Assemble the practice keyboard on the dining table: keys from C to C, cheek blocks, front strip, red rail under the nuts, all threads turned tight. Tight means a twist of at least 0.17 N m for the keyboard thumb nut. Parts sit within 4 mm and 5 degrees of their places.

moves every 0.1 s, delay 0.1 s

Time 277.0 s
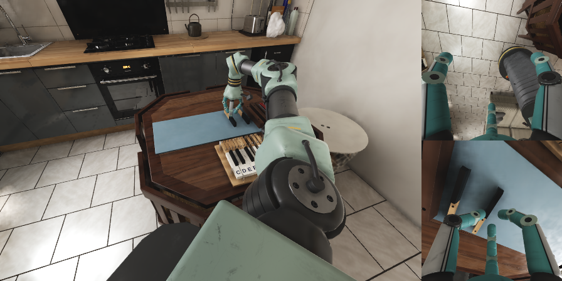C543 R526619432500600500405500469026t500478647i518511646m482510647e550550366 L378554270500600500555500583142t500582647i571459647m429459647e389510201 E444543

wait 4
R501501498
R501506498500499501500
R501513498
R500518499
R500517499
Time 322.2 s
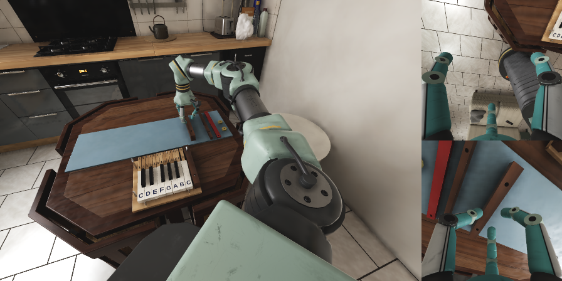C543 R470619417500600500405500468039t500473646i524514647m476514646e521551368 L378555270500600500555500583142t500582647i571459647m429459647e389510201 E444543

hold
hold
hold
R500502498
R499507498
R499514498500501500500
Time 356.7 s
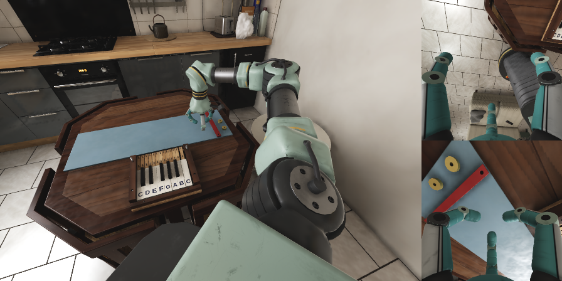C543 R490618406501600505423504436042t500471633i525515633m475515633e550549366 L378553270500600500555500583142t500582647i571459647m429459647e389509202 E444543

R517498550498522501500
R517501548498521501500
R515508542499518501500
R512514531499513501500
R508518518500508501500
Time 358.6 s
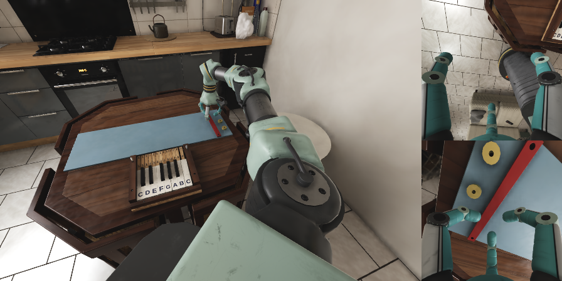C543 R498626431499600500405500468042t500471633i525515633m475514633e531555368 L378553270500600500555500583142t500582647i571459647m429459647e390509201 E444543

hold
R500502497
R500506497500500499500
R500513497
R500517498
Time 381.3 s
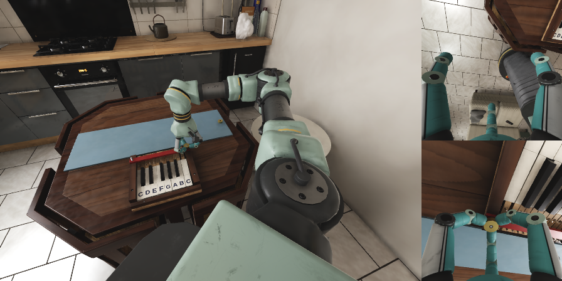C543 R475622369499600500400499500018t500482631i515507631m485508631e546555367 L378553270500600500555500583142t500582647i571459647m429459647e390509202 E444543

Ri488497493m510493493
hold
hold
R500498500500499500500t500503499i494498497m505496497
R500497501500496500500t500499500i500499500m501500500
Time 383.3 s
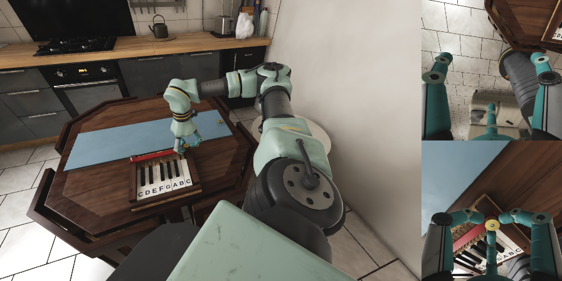C543 R475621369500600500568500426030t500477632i520511632m480511632e545551367 L378553270500600500555500583142t500582647i571459647m429459647e390509202 E444543

R501498498500432500500
R501498499500432500500i500501500
R500499499500432500500
R501499499501432500500e497492500
R500498499501432501500
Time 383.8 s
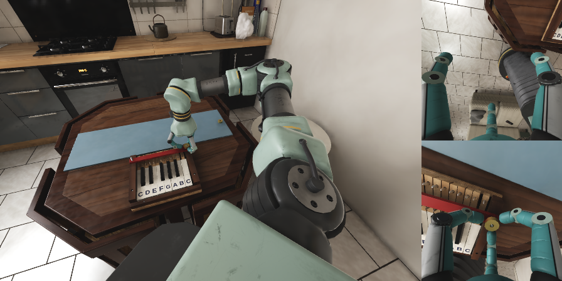C543 R476621369500600500597500524031t500476632i520512632m479512632e545549367 L378553270500600500555500583142t500582647i571459647m429459647e390509202 E444543

R500498499500432501500
R500498499500432500500t500502500i499499500m502499500
R501498500500432500500t500503499i497498499m503498499
R501498500501432500500t500501500i499499500m502499500
R500498499501432500500t500503499i496498498m504498498
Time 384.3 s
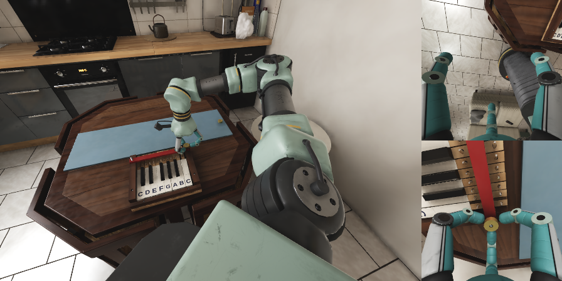C543 R475621369500600500526500597028t500478632i519511632m481511632e545546367 L378553270500600500555500583142t500582647i571459647m429459647e390509202 E444543

R500499499501434500500t500506497i492496496m507496496e495491500
R500499499500443500500t500511494i486492491m513493492
R500499499500455500500t500514492i483490487m517490488
R500499499500474500500m515491489
R500499499500492500500i485491488
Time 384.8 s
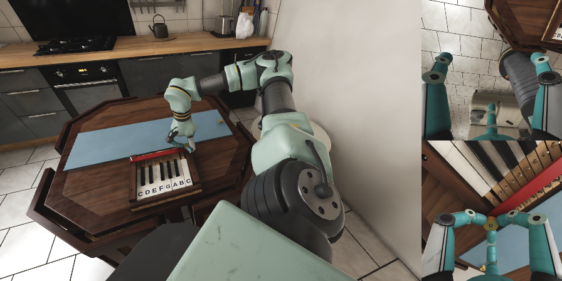C543 R475621369499600500437500577019t500482631i515509630m485508630e544543367 L378553270500600500555500583142t500582647i571459647m429459647e390509202 E444543

R501499499500512500500t500512493i485491489m515492490
R501499499500528500500t500511493i486491490m514493490
R501499499500546500500t500510493i487492490m513493491
R500499499499560500500t500509494i487493491m512493492
R500499499499567500500i488493491m511493492
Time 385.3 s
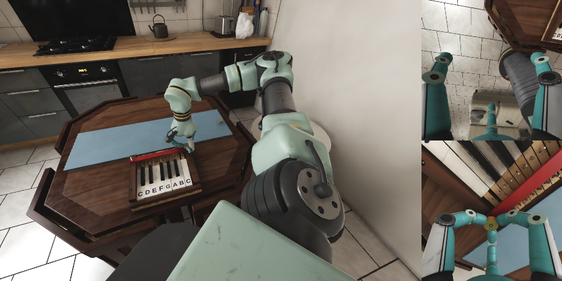C543 R476621370499600500454499589019t500482631i515508630m485509630e544544367 L378553270500600500555500583142t500582647i571459647m429459647e390509202 E444543

R500499499499569500500t500508495i488494492m510493493
R500499498500570500500
R500499498500570500500i489494492e496504501
R500499498500570500500
R499499498500570500500
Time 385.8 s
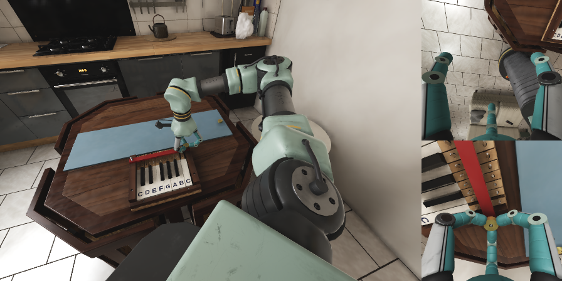C543 R476621369500600500556500583019t500482631i515509630m485509630e545547367 L378553270500600500555500583142t500582647i571459647m429459647e390509202 E444543

R499499498500570500500
R499499498500570500500m510493493
R499499499500570501500e499504500
R498499499500570501500t500507496
R498499499500569501500
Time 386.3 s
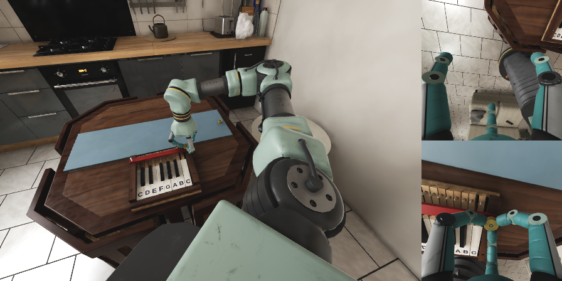C543 R476621369500600500599500488019t500482631i515509630m485509630e545549367 L378553270500600500555500583142t500582647i571459647m429459647e389509202 E444543

R498499499500569500500
R498499499500570500500
R498499500500570500500e497502501
R498499500500570500500
R498499500500569500500
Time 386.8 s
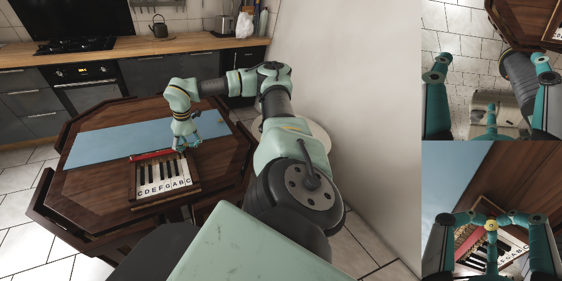C543 R475620369500600500535500406019t500482631i515509630m486510630e545551367 L378552270500600500555500583142t500582647i571459647m429459647e390509202 E444543

R499499500500570500500
R499499501500570500500
R499499501501570500500
R500499501501570500500
R500499500501570500500m508492494e497503501
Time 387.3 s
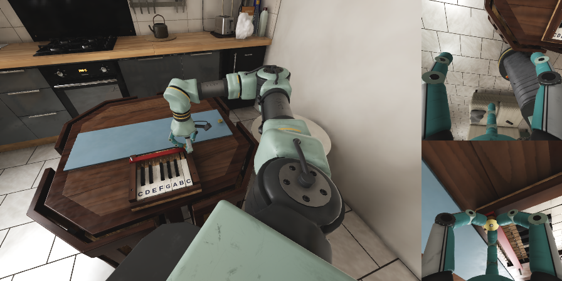C543 R475621369500600499432500426019t500482631i516508630m486510630e545554367 L378553270500600500555500583142t500582647i571459647m429459647e390509202 E444543

R500499500500568500500
R500499500500558500500
R500499500500546500500
R501499500500528500500
hold
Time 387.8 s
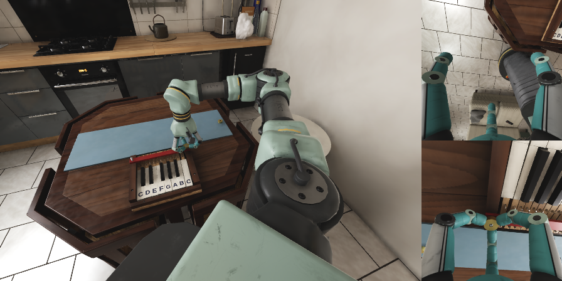C543 R475621369500600500401500514019t500482631i515508630m486509630e546556367 L378553270500600500555500583142t500582647i571459647m429459647e390509202 E444543

hold
hold
R500498500500499500500t500506496i491496494m506494495
R500498499500496500500t500502499i497499499m502498499
R500498499500485500500t500499500i501500500m499500500
R500498499500470500500t500498500i502501500m498501500
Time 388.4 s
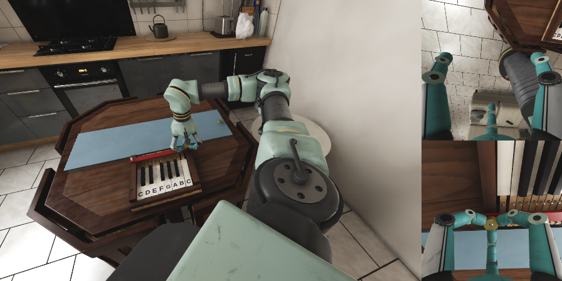C543 R475621369500600500403500524019t500481631i515508630m486509630e546556367 L378553270500600500555500583142t500582647i571459647m429459647e390509202 E444543

R500498499500453500500t500497500i503501500m497502500
R500498499500440500500
R500498499501433500500e497493501 Le500501502
R500498498501431500500t500499500
R500498498501431500500i501501501m499501501
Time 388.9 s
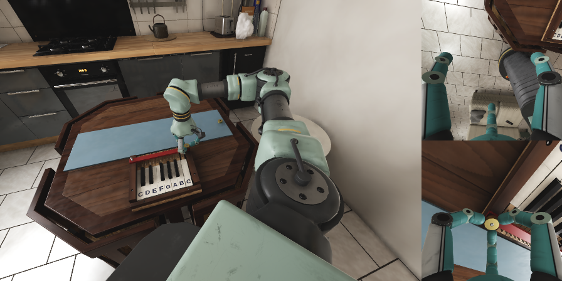C543 R475621370500600500411500454026t500478631i518510631m483510630e546555367 L378553270500600500555500583142t500582647i571459647m429459647e390509202 E444543

R500499498500431500500
R500499498500430500500
R501499498500430500500t500499501i501501501m498501501
R501498498500430500500e497493500
R501498499500430500500
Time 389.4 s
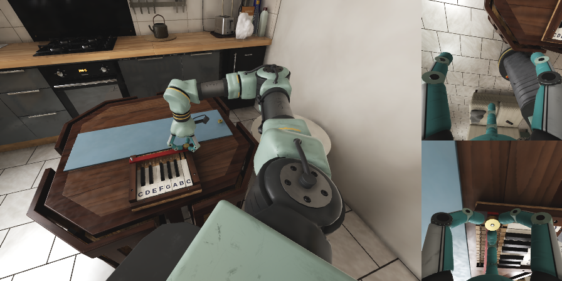C543 R475621369500600500500500400029t500477632i519511632m481511631e545553367 L378553270500600500555500583142t500582647i571459647m429459647e390509202 E444543

R500498499501430500500m499500501
R500498499501431500500m499500501
R501498498500431500500i501501500
R501498499500431500500
R501498499500430500500e498492500
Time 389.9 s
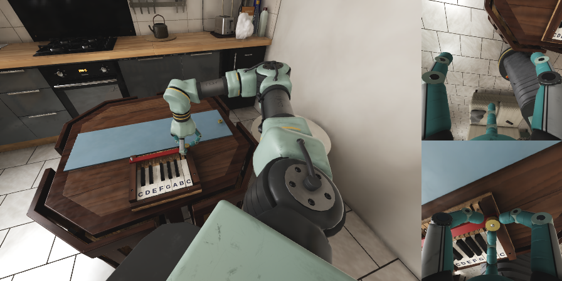C543 R475621369500600500589500454031t500476632i520511632m480512632e545550367 L378553270500600500555500583142t500582647i571459647m429459647e390509202 E444543

R501499499500430501500
R501498499500430500500
R501499499500431500500
R500498499501431500500
R500498499500431500500
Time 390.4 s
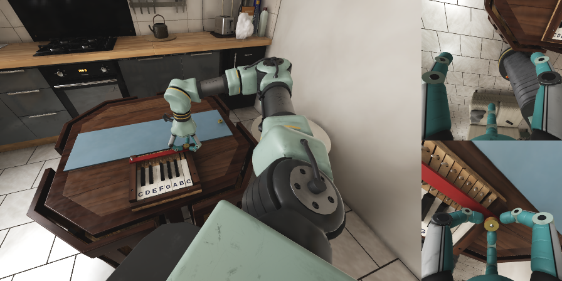C543 R476621369500600500582500558032t500476632i521512632m480512632e545548367 L378553270500600500555500583142t500582647i571459647m429459647e390509202 E444543

R500498499500430500500t500503499i497498498m504498498e497492500
R500498500500430500500t500502500i498499500m501499500
R500498500501430501500t500503499i496498498m504497498
R500498499500432500500t500502501i499499501m502499501
R500499499500441500500t500501501i497498501m503498501
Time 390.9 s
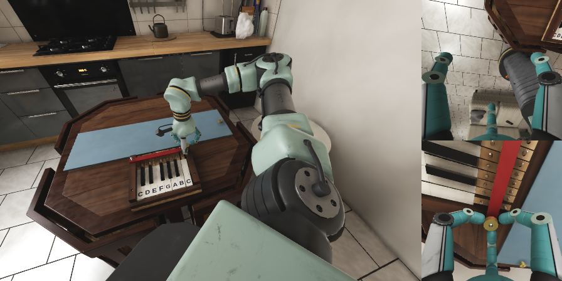C543 R475621370500600500486500599027t500479632i519511631m482510632e544545367 L378553270500600500555500583142t500582647i571459647m429459647e390509202 E444543

R500500499500454500500t500498500
R500500499500474500500t500504497i494497496m506496496
R500499499500492500500t500513493i486492490m515492489
R501498498500512500500
R501497498500528500500t500509495i490493493m510494493
